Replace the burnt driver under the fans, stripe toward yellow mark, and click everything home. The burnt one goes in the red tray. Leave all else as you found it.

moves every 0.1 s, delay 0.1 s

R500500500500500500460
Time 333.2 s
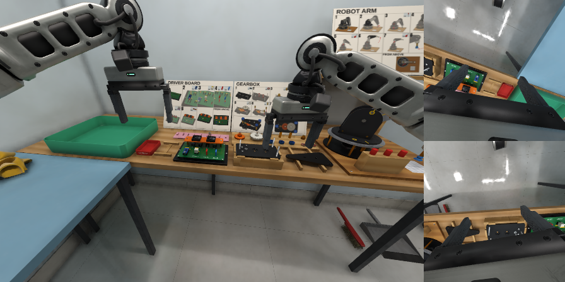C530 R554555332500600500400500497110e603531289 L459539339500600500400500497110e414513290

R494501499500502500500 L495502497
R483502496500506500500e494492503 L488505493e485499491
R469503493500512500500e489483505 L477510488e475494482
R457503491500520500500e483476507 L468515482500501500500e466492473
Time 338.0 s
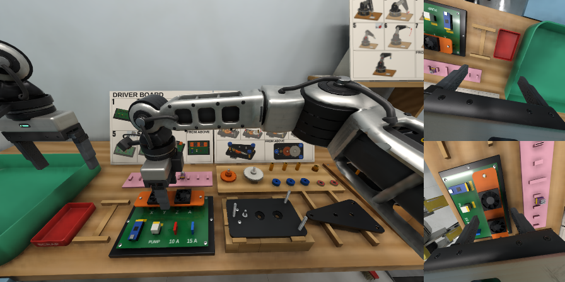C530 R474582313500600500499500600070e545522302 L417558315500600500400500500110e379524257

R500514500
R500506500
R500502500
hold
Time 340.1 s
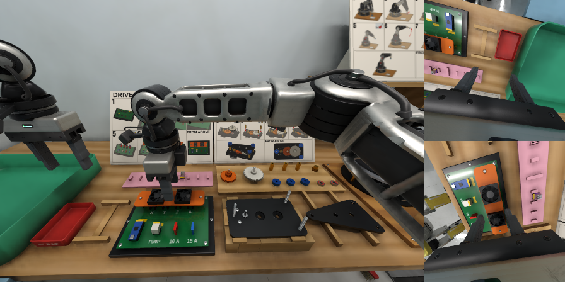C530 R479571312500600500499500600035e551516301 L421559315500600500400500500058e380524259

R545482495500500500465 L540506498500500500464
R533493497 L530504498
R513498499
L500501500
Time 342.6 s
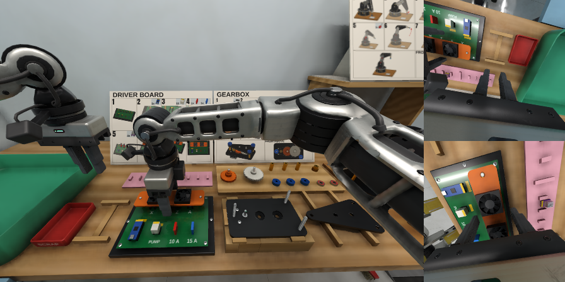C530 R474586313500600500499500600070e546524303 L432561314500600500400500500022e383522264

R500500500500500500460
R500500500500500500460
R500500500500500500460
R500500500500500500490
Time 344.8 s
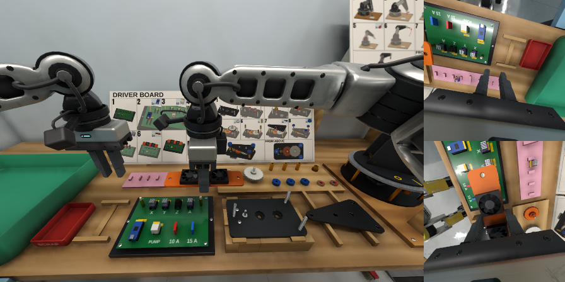C530 R503565310499600500498500600045e578514298 L449564313500600500400500499022e391520275

R552499495 L533523498
R552498495 L518521499
R551498495 L507513499e504501504
R549498495 L502505500
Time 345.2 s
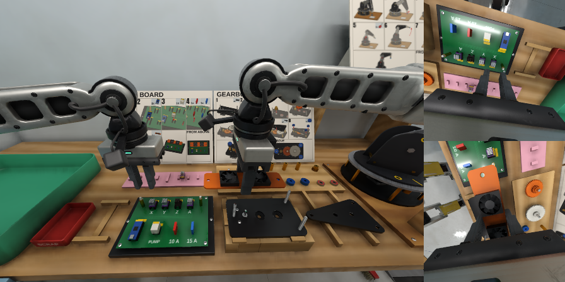C530 R525564308499600500499500600045e598517289 L462573312500600500400500498022e397521281

R539498496
R527499498
R514500499
hold
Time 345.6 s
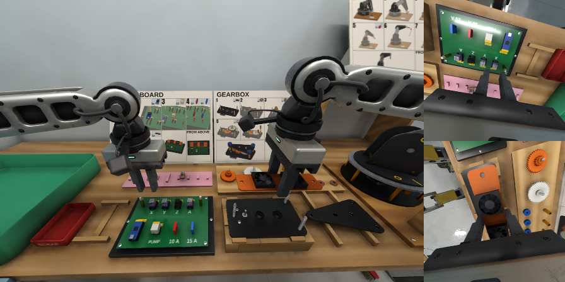C530 R540564306499600500499500600045e608520282 L462574312500600500400500499022e397521281

hold
hold
hold
L509502500
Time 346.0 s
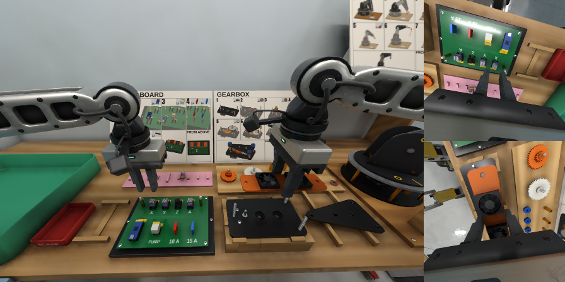C530 R541564306500600500498500600045e608520282 L462574312500600500400500499022e397521281

L520505500
L533511501
L539516501
L531522501
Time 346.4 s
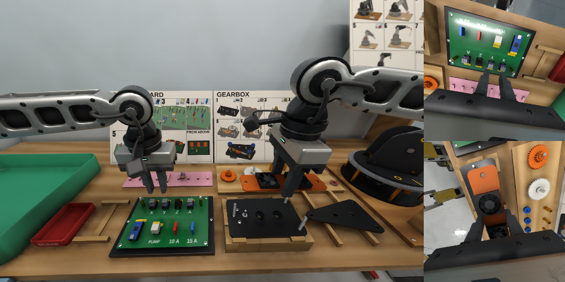C530 R541564306500600500498500600045e608520282 L472577312500600500400500499022e406522289

L517525500
L506521500
L502514500
L500507500
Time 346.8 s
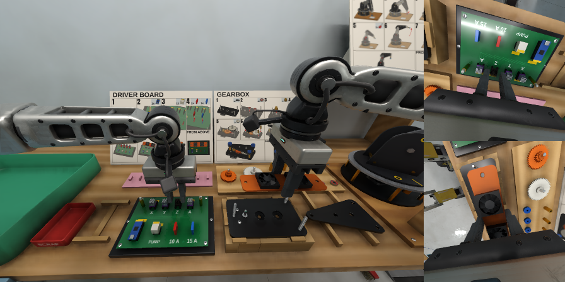C530 R541564306500600500498500600045e608520282 L479586312500600500400500498022e410526292

hold
hold
L500500500500500500478
hold
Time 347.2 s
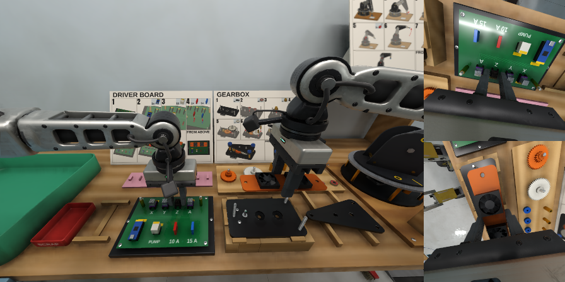C530 R541564306499600500499500600045e608520282 L479587312500600500400500499022e410526292

hold
hold
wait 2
L500495500
L500489500e500490498
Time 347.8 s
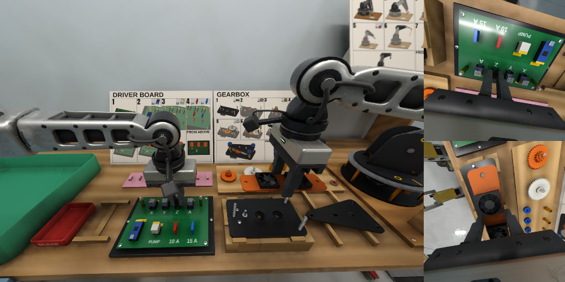C530 R541564306500600500499500600045e608520282 L479587312500600500400500498011e410526292

L500477500
L496472500
L480472498
L463476494500500500500
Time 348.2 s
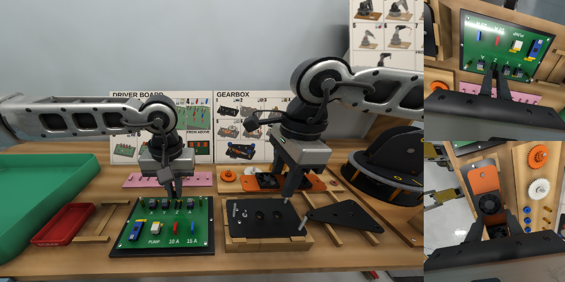C530 R541564306499600500499500600045e608520282 L475576312500600500400500499011e407520288

L451486492
L447495492
L445501492
L445502492e466508460
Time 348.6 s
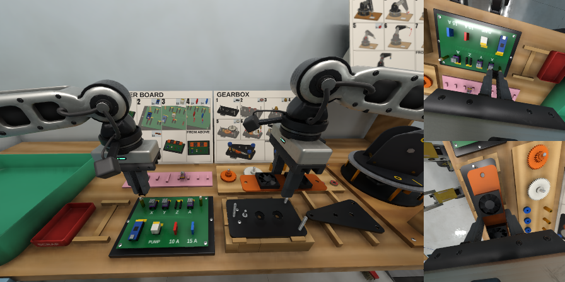C530 R541564306499600500499500600045e608520282 L453573309500600500400500499011e390523274

L445501492
L446500492
L446501492
L446503492
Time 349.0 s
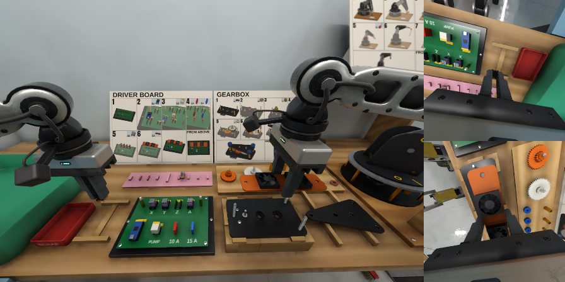C530 R541564306499600500499500600045e608520282 L430573305501600500400501499011e378528256

L447508493
L452515493
L468520495500501501500
L485522498
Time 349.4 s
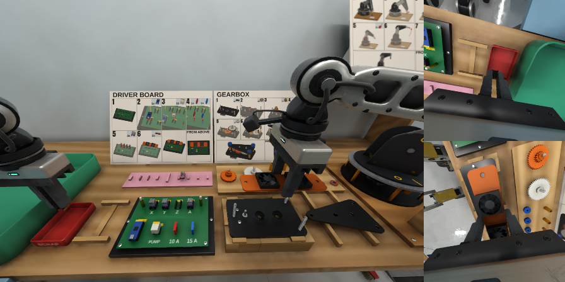C530 R541564306499600500499500600045e608520282 L411579302500600500400500499011e373534242

L495514500
hold
hold
L501500500
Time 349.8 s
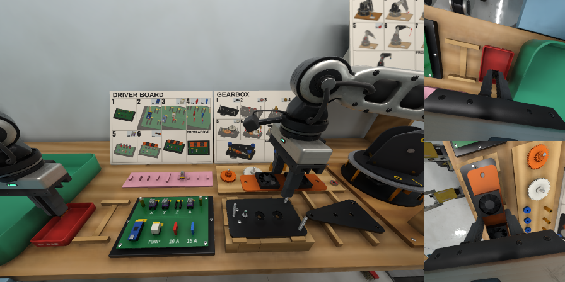C530 R541564306500600500499500600045e608520282 L409582302500600500400500500011e373535241

L501501500
L500506499
L499513498
L499519498
L500520499
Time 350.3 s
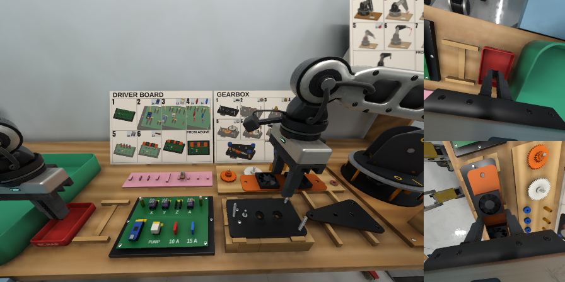C530 R541564306500600500498500600045e608520282 L409587302500600500400500500011e372536240

L500516499
L500511500500500500517
hold
L500501500
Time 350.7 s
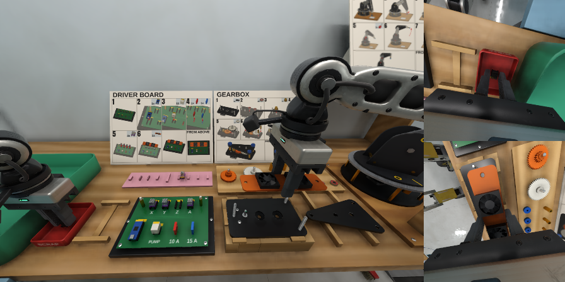C530 R541564306500600500499500600045e608520282 L409592302500600500400500500028e372537240

hold
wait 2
L500489500
L502478501500500500506
L511468507
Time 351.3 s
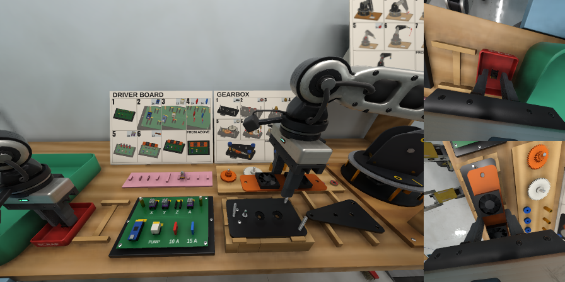C530 R541564306500600500499500600045e608520282 L409589302500600500400500500030e372536240

L521465514e506485525
L533474521
L541487526
L545496529
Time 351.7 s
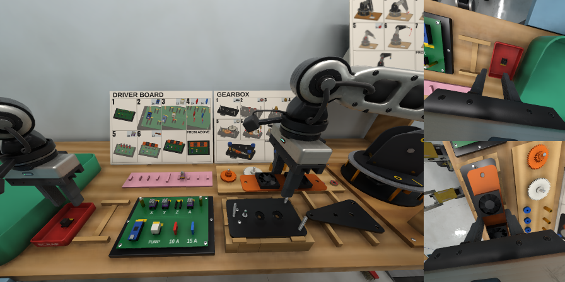C530 R541564306500600500499500600045e608520282 L420577308500600500400500500034e377530255

L546499529
L546500529e528488544
L545501529
L545500529
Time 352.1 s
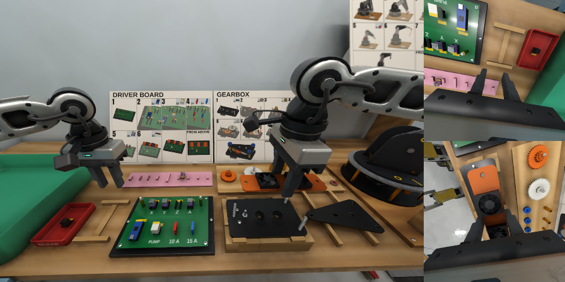C530 R541564306500600500499500600045e608520282 L440577321499600500400499500034e389525274

L546500529
L546500529
L545501529
L544503529
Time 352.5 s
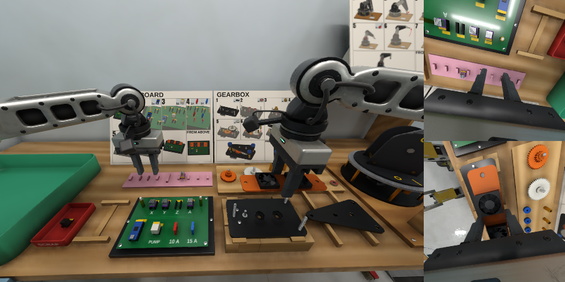C530 R541564306500600500499500600045e608520282 L459577333499600499400499500034e406524289

L542506527e543499523
L531511520
L518514512
L507511506
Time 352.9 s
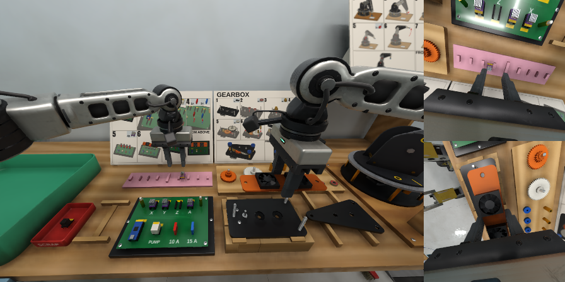C530 R541564306500600500499500600045e608520282 L475581343499600499400499500034e421526297

hold
hold
hold
hold
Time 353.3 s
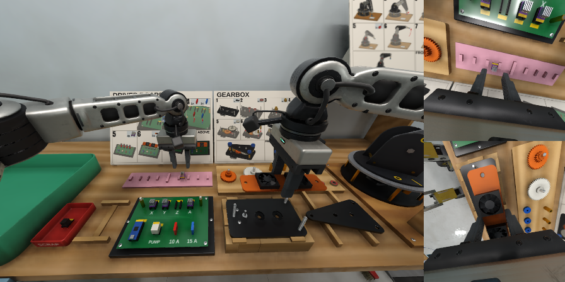C530 R541564306499600500498500600045e608520282 L476582344500600500400500500034e421526297

L500506500
L500513501
L500517501
L501517500
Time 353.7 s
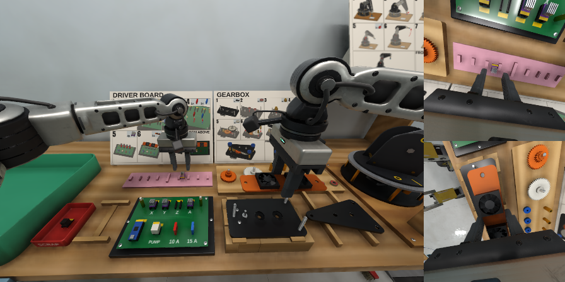C530 R541564306499600500499500600045e608520282 L476587344500600500400500500034e421528297

L501514499
L500510500
L500506500
hold
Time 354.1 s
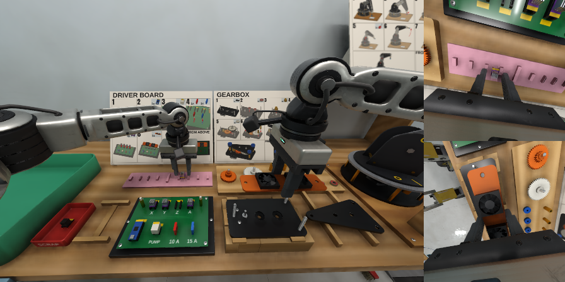C530 R541564306499600500499500600045e608520282 L476592344500600500400500500034e421531298

L500500500
L500500500500499500466
hold
L500500500
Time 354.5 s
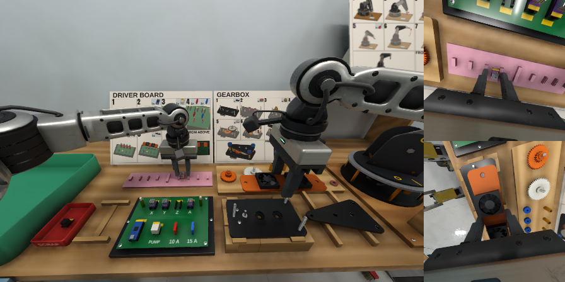C530 R541564306500600500499500600045e608520282 L476592344500600500400500499011e421531298

hold
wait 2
L500493500
L500485500500497500500
L500477499500484500500
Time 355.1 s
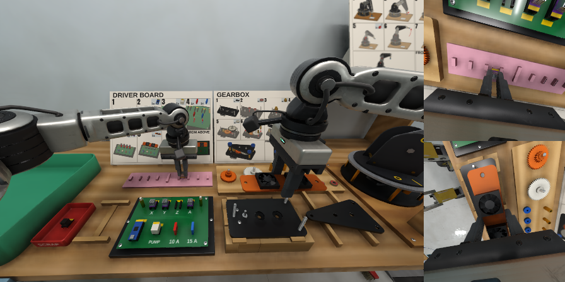C530 R541564306500600500499500600045e608520282 L476590344500600500400500498011e421529298

L500475498500468500500
L500476495500460500500
L500479492500459500500
L501484490500459499500e496486495
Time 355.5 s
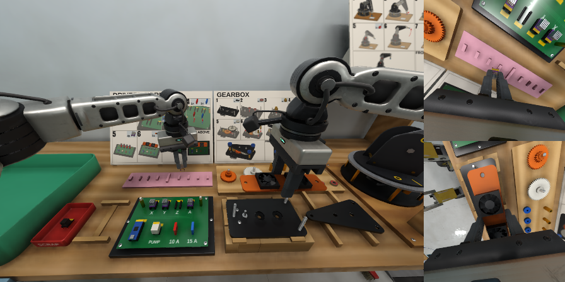C530 R541564306499600500499500600045e608520282 L476580342499600500411500454011e420524296

L501487488500459499500
L501491486499458500500
L501494484499458500500
L502496484500458500500
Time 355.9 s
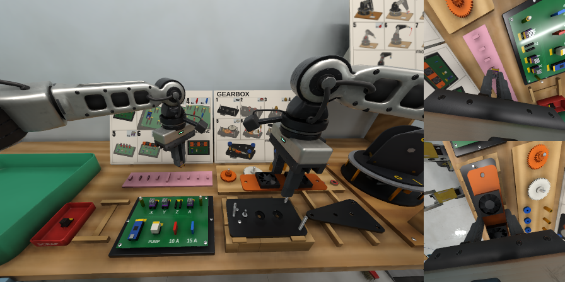C530 R541564306499600500499500600045e608519282 L477574337500600500454500411011e418519294

L502497484500458500500
L501499484500459500500
L501500484500459500500e494490494
L501500484500458500500e495489494
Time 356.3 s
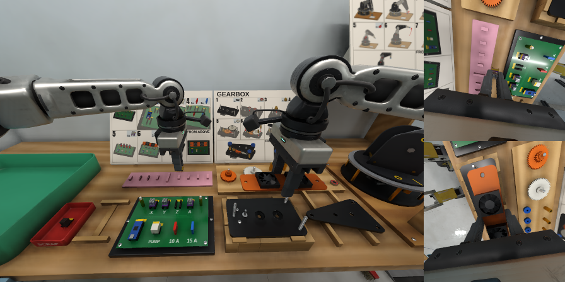C530 R541564306499600500498500600045e608519282 L477573330500600500513500401011e416515292

L502500484500458499500e496490494
L502501483500458499500
L501500482500458500500
L501501481499458500500
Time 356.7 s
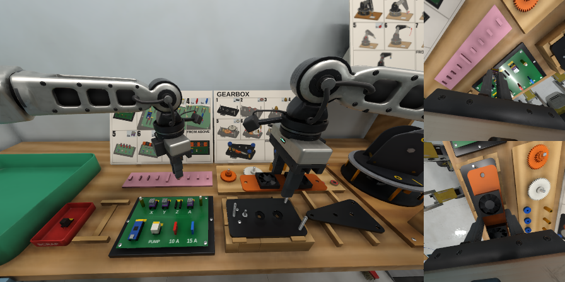C530 R541564306499600500499500600045e608519282 L478574323501600501568500427011e414511289

L501504481499459500500
L502509481500459500500
L502513482500460500500e500492496
L501518487500471500500
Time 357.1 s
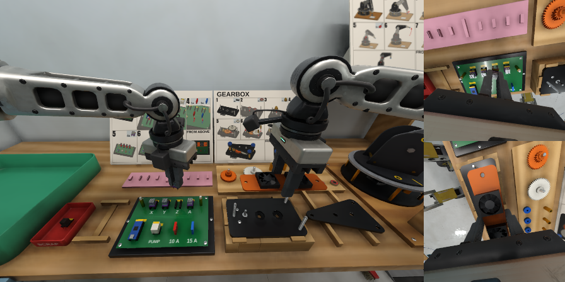C530 R541564306499600500499500600045e608519282 L479576315500600501598500479011e413508287

L500520494500484500500
L500514498
L500505500500498500500
hold
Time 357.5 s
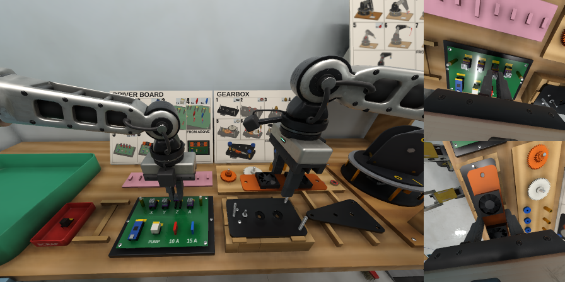C530 R541564306500600500499500600045e608519282 L479583312500600501600500501011e413509288

hold
L500503500
L500506499499500500500
L500507499
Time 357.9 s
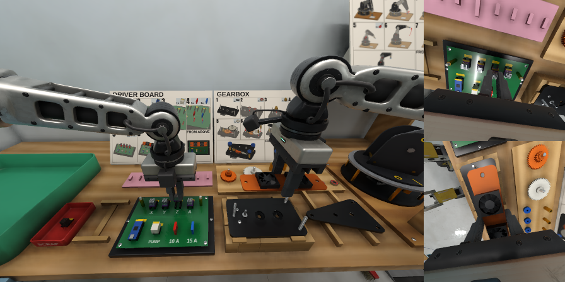C530 R541564306500600500498500600045e608519282 L479583312500600500600500501011e413510288

L500506500
L500505500
L500505500
L500505500
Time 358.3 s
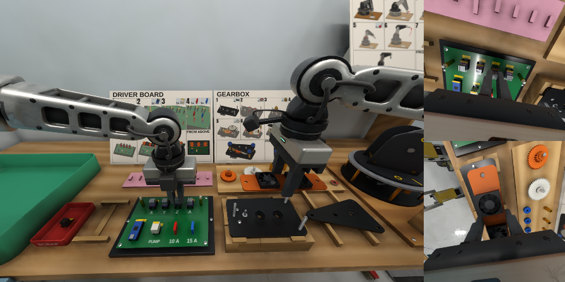C530 R541564306500600500499500600045e608519282 L479586312500600500600500501011e413511289

L500505500
L500504500
L500504500
L500504500
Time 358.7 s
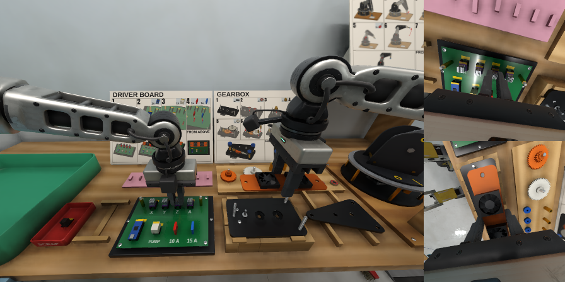C530 R541564306500600500498500600045e608519282 L479587312500600500600500501011e414512289

hold
hold
L500501500
L500499500
L500498500
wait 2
L500499500500500500515
L500497500500500500510
L500489500
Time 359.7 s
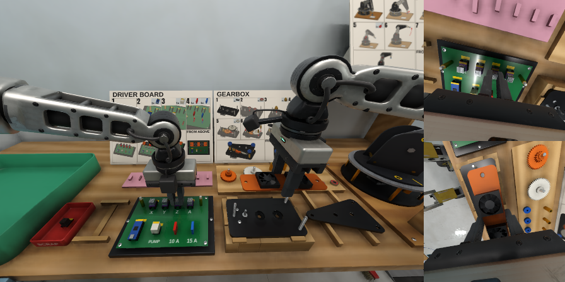C530 R541564306499600500499500600045e608519282 L479587312500600500600500501024e413511289

R499500500 L499479500
R491500501 L495466500
R480500502e484492512 L488457499
R465501503 L474460497
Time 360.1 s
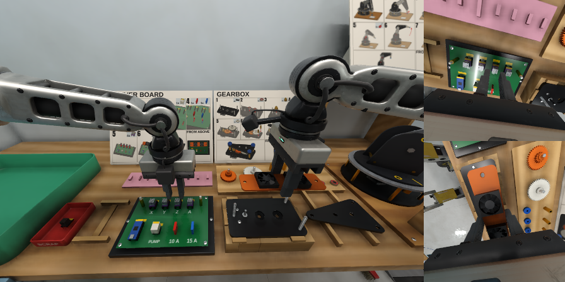C530 R538564306499600500499500600045e605518284 L477576312500600500600500501021e410506285

R455501505 L461470496
R450502505 L452482496500500500500
R449502505 L449491496e464507469
R448502505 L447495495
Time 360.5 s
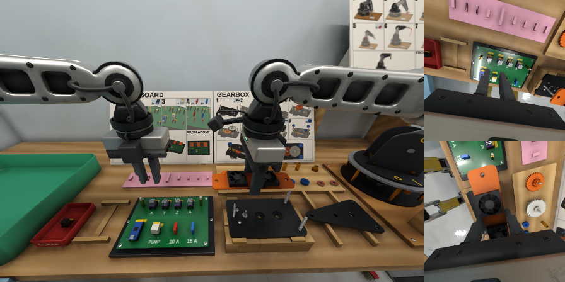C530 R519565308500600500499500600045e587515295 L460565311500600500600500501021e395507273

R448502505 L447496495
R448502504e451495511 L447497495
R449502504 L447496496
R450505505 L447496496
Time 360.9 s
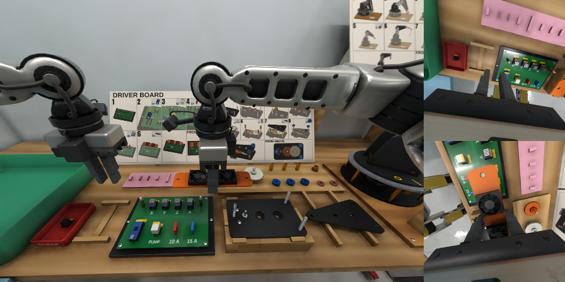C530 R497566310500600500499500600045e565513300 L437563309501600500600499501021e382515259

R451510505 L450497496
R458522504 L460497496
R468531503 L472498497
R483531502 L485499499
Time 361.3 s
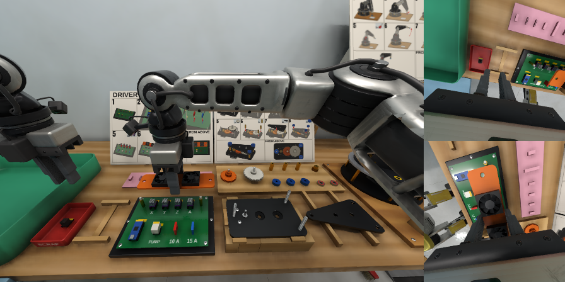C530 R478573312500600500499500600045e548518302 L418561307501600500600499501021e377522249

R493524501
R499514501
hold
hold
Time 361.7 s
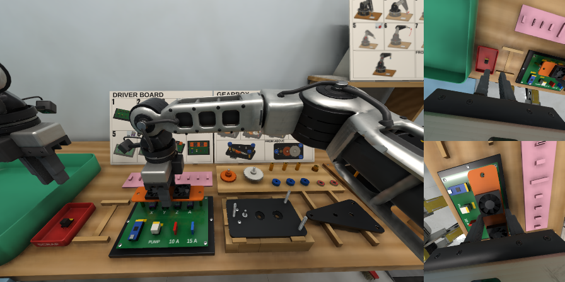C530 R474581313500600500499500600045e546522302 L416561307500600500600500501021e376522248

hold
R500503500
R500506500
R501507500
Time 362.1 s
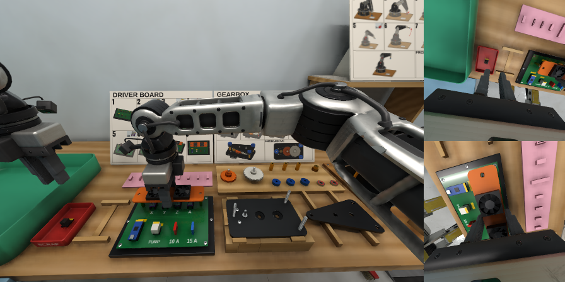C530 R474583313500600500499500600045e546522303 L416561307500600500600500501021e376522248

R501506500
R500505500
R500505500
R500505500
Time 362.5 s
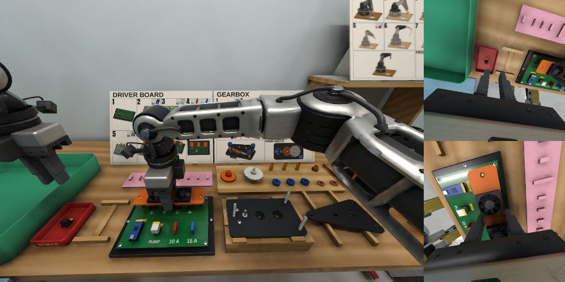C530 R474585313500600500498500600045e546524303 L416561307500600500600500501021e376522248

R500505500
R500504500
R500504500
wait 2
R500501500
R500499500
hold
R500498500
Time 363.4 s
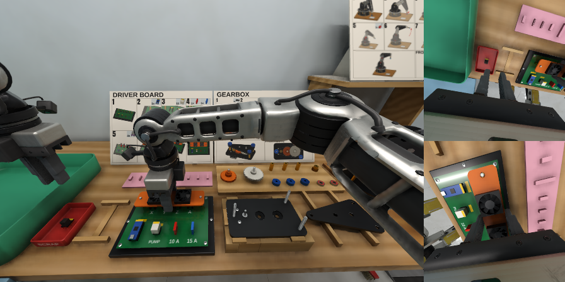C530 R474586313499600500499500600045e546524303 L416561307500600500600500501021e376522248

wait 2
R500499500500500499525
R500498500
R500493500499500500500
R501484500
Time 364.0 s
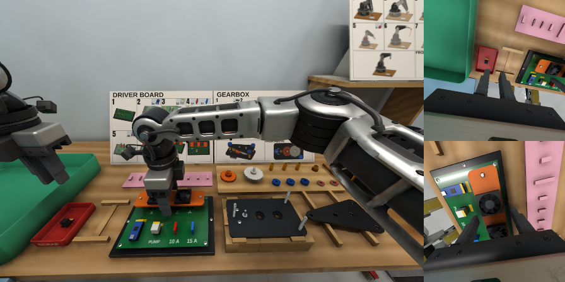C530 R474585313500600499499501600070e545523303 L416561307500600500600500501021e376522248

R503472499500500500500
R505463498
R511460497
R516462496
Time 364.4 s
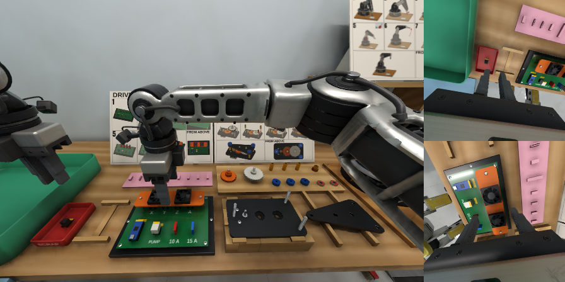C530 R477570312500600500499500600070e548517301 L416561307500600500600500501021e376522248

R516472495
R512482496
R507492498
hold
